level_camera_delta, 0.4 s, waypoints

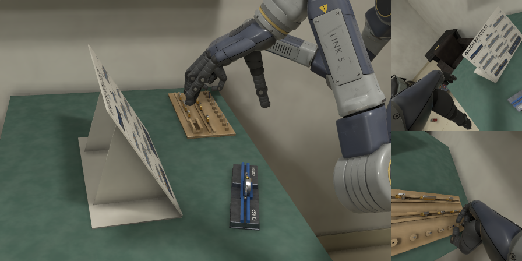R 67 632 1585, 2 100 3, -89 0 46, 3, tips 17 34 106, 18 60 108, 6 43 74, -10 40 66, -22 39 59. L 65 334 811, 0 100 0, 99 0 -16, 96, tips 15 12 123, 21 -106 124, 4 -106 125, -13 -107 122, -28 -104 102. Base. Camera 676, 1 44 90, 100 -3 0

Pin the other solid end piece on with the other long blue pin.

R499511501t500500500i501500500m500500500r500500500l500500499 L500500500 B500500500
